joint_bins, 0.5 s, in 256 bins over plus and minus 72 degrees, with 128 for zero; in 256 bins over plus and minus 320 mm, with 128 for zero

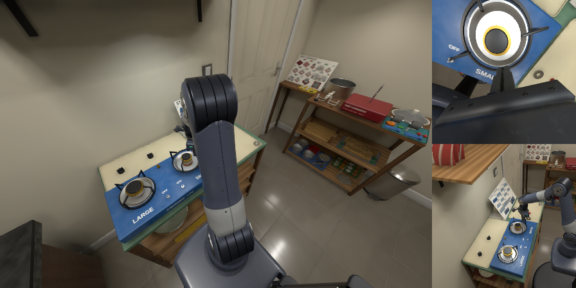R joints 20 30 93 0 57 -65, 457 -142 157, 0 0 -100, 71 -70 0, 4. Torso joints 521. Base. Camera 3 100 729, 54 -46 -71, -64 -76 0

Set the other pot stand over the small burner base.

128 129 128 128 127 128 0 128 128 128 128
